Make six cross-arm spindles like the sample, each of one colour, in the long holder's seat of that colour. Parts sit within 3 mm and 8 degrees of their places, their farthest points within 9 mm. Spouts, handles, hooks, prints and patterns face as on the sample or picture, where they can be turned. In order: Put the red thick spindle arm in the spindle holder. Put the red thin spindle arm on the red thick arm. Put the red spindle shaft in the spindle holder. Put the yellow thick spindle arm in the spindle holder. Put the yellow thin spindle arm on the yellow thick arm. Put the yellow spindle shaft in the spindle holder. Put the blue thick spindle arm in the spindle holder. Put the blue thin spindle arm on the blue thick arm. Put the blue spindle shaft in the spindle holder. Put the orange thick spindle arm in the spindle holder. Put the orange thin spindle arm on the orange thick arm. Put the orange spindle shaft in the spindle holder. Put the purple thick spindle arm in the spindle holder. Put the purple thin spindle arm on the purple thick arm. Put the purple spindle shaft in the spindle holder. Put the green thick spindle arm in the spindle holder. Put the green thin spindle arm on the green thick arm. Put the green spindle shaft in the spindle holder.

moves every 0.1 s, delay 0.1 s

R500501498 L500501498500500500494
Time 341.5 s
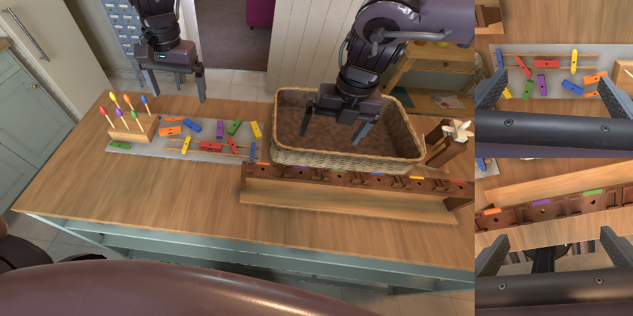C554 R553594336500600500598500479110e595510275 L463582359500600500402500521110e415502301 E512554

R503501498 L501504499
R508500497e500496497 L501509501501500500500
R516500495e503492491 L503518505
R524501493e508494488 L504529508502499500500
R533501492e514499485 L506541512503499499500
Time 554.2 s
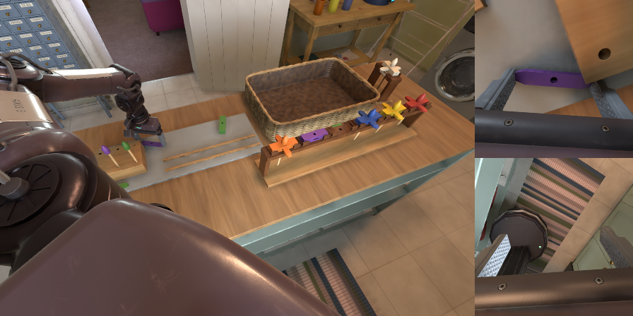C554 R637593268500600500580500440110e612513198 L413661387500600500401500514091e403552324 E536554

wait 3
L499500498
hold
hold
L500500499
hold
L500500498500500500510
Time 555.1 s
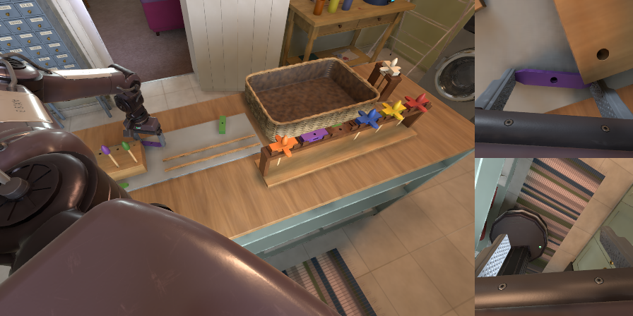C554 R637593268500600500580500440110e612513198 L413661387500600500401500514091e403552324 E536554

hold
hold
hold
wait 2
L501500499
hold
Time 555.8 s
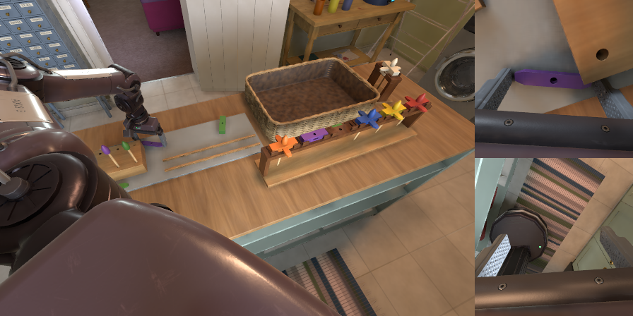C554 R637593268500600500580500440110e612513198 L413661387500600500401500514101e403552324 E536554

hold
hold
L500494498
L500487498
L500477498501502500500
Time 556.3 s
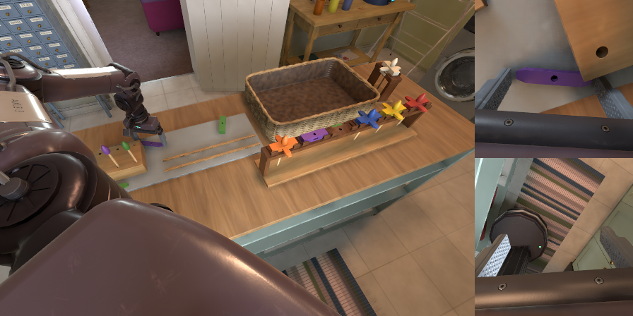C554 R637593268500600500580500440110e612513198 L413660387500600500401500514101e403552323 E536554

L501471498501505500460
L502478498501515500460
L503490498501527499460
L503497498502534499500
L504500499503536499500
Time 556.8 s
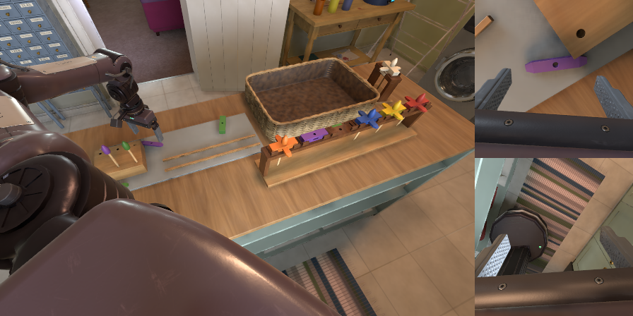C554 R637593268500600500580500440110e612513198 L414650387501600502409500542094e398551319 E536554

L504501498503537498460
L504502497502538498460
L504502498502538498500
L505501498501538497500
L505501497501538497500
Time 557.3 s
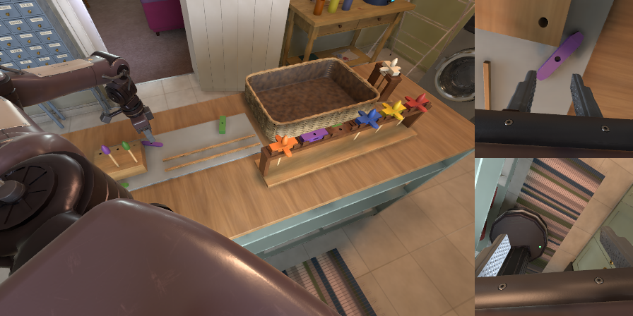C554 R637593268500600500580500440110e612513198 L416651387507600503459500591034e397552317 E536554

L505501497501538497500
L504501496500537497500
L503501496500537497500
L504501497499538497500
L504502496499538498500
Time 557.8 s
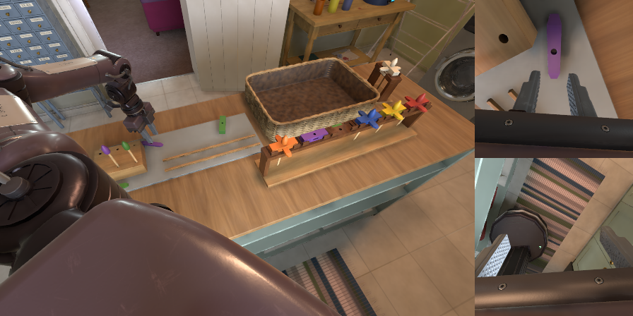C554 R637593268500600500580500440110e612513198 L418651386513599496529500596032e399552320 E536554

L504502496499538498500
L503501496498538498500
L502501496498538498500e521497519
L502501496498538498500
L502500496498537499500
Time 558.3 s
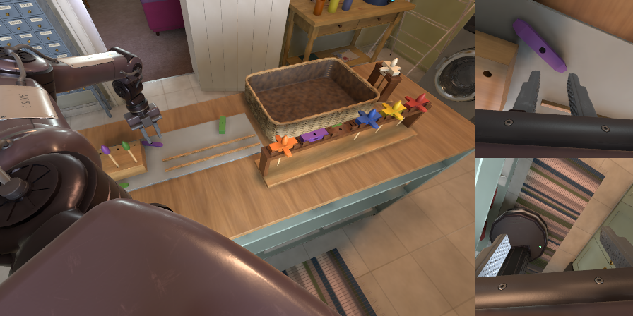C554 R637593268500600500580500440110e612513198 L419652385510598484585500552032e407551327 E536554

L502501495497537499500
L501501496497538499500
L501501497497538500500
L501501497498538501500
L501501497498538501500
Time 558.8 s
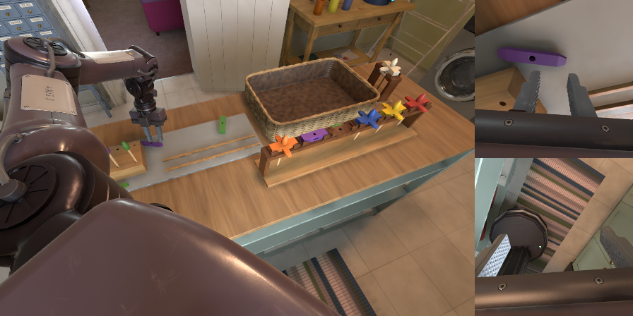C554 R637593268500600500580500440110e612513198 L420653384496597476599500484032e415551334 E536554

L500501497497537501500
L500501498497537501500
L501501498498538502500e504500503
L501501499498538502500
L501501499498538503500
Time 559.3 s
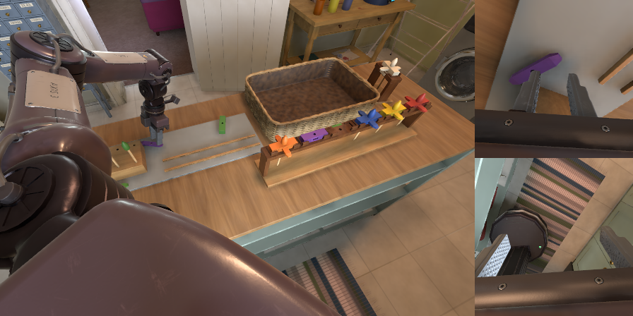C554 R637593268500600500580500440110e612513198 L420653384477596482563500423032e418549335 E536554

Re500500507 L501501500499537503500e495502497
L502501500499537502500
L501501500500536502500
L502500500500529502500
L501500500500520502500
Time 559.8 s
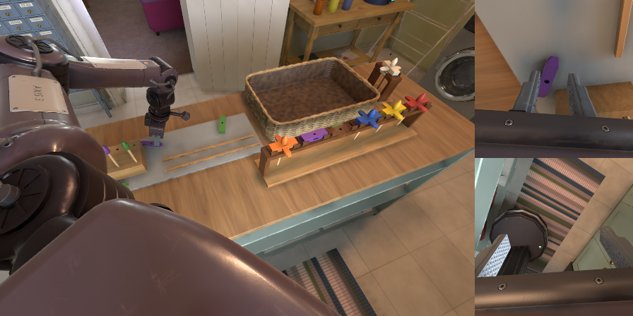C554 R637593268500600500580500440110e612513198 L421654385466594500499500400032e412549332 E536554

L501500500500510501500
hold
hold
L500500498
L500501498
L499504498e503504502
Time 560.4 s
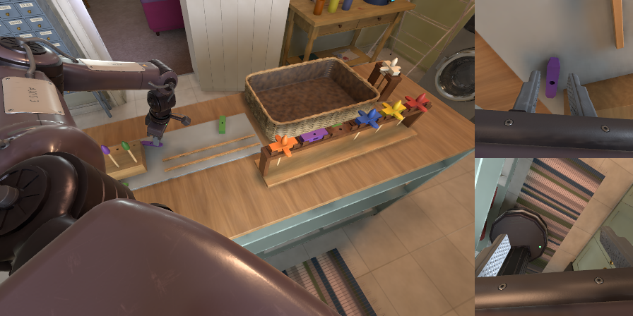C554 R637593268500600500580500440110e612513198 L421654385465594505486500401032e410549330 E536554

L498507499e503505502
Re500499507 L496510499e505506503
L496512500
L496512499
L497508499
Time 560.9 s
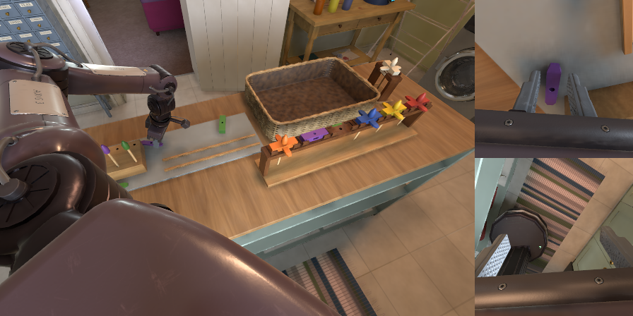C554 R637592268500600500580500440110e612513198 L420658386465594504486500401032e411551331 E536554

L499504499
hold
hold
L500500498501500500467
hold
hold
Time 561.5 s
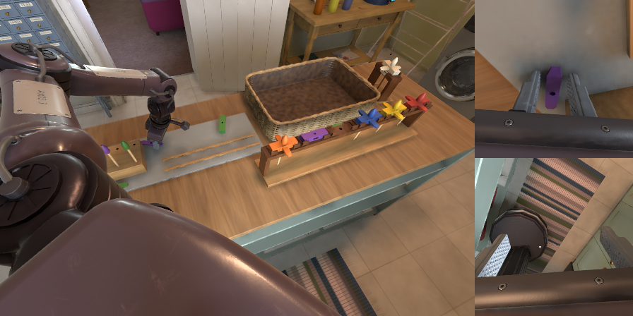C554 R637593268500600500580500440110e612513198 L419660386465594505486500401032e411552331 E536554

hold
hold
hold
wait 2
L502494498
L506488497
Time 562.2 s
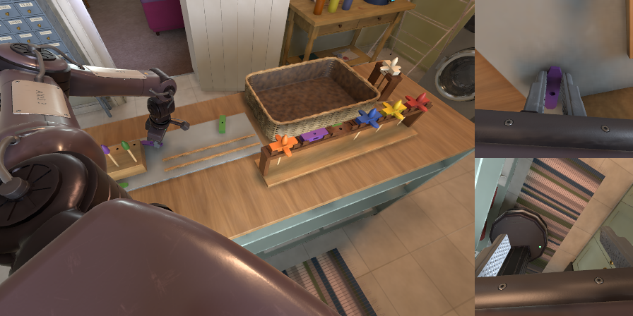C554 R637593268500600500580500440110e612513198 L419660386465594505486500401017e411552331 E536554

L514486493500502499500
L523488487499504499500
L535490481500507499500
L546493476500510499500
L551495472499511498500
